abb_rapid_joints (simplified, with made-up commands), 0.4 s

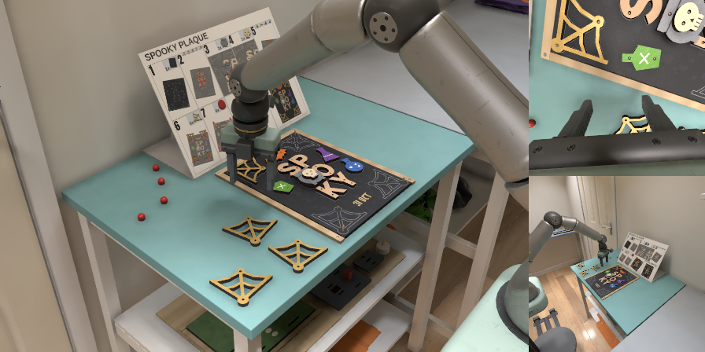R joints -7 46 -9 83 8 51 63, 643 17 861, 1 0 -100, -92 -40 -1, 71. Torso joints 491. Base. Camera -39 721 1537, 56 -61 -56, -74 -67 -1
MoveAbsJ [-7.4,45.8,-8.9,83.4,8.2,51.0,62.6], v10, fine, tool0;
g_MoveTo 70.8;
Set_torso [491.1];
Set_base [0.0,0.0,0.0];

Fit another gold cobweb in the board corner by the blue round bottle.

MoveAbsJ [-15.0,41.1,-11.9,95.9,11.5,44.0,77.7], v200, fine, tool0;
